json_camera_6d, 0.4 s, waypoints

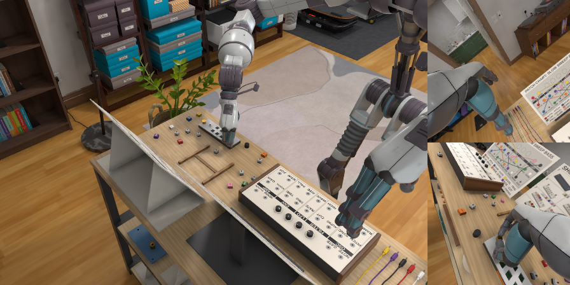R 66 -3 1388, 2 75 66, -21 65 -73, 2, tips 24 41 133, 27 73 135, 9 55 80. L 267 96 574, 1 75 66, 86 -35 38, 119, tips 22 14 152, 30 -130 154, 6 -130 154. Base. Camera 936, -1 -75 -66
{"right": {"position": [0.066, -0.003, 1.388], "rotation": [0.977, 0.122, -0.174, -0.211, 0.652, -0.728], "gripper": 0.002, "thumb": [0.024, 0.041, 0.133], "index": [0.027, 0.073, 0.135], "middle": [0.009, 0.055, 0.080]}, "left": {"position": [0.267, 0.096, 0.574], "rotation": [-0.515, -0.562, 0.647, 0.857, -0.346, 0.381], "gripper": 0.119, "thumb": [0.022, 0.014, 0.152], "index": [0.030, -0.130, 0.154], "middle": [0.006, -0.130, 0.154]}, "base": [0.000, 0.000, 0.000]}

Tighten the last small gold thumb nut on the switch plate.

{"right": {"position": [0.068, -0.005, 1.390], "rotation": [0.671, 0.479, -0.566, -0.741, 0.452, -0.496], "gripper": 0.000, "thumb": [0.025, 0.047, 0.131], "index": [0.028, 0.067, 0.133], "middle": [0.009, 0.055, 0.080]}, "left": {"position": [0.267, 0.095, 0.575], "rotation": [-0.515, -0.561, 0.648, 0.857, -0.347, 0.381], "gripper": 0.119, "thumb": [0.022, 0.014, 0.152], "index": [0.030, -0.130, 0.154], "middle": [0.006, -0.130, 0.154]}, "base": [0.000, 0.001, 0.001]}
